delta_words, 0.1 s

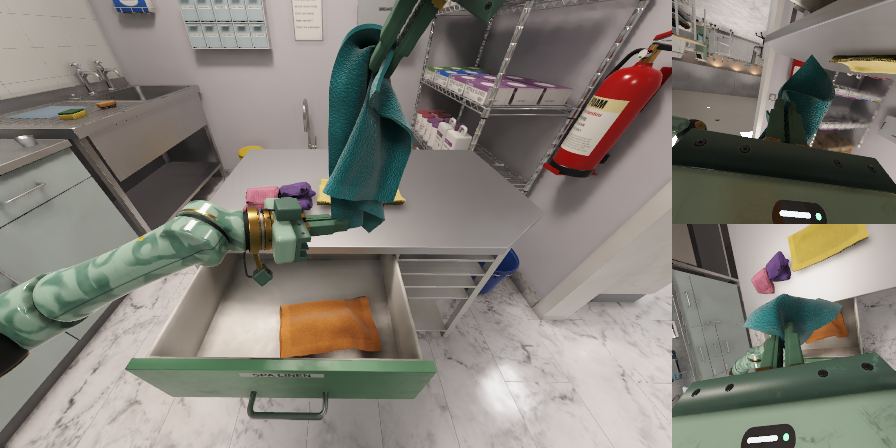R 54 20 309, -37 82 44, 91 41 2, 5. L 7 251 302, 90 21 37, -38 0 93, 3. Base. Head 0 40. Camera 1222, 0 64 77, 100 0 0

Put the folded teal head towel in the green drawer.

R right 2 down 1 tipaway 0 close 1 L left 3 up 4 tipaway 2 cw 1 tipleft 1 close 2 B500500500
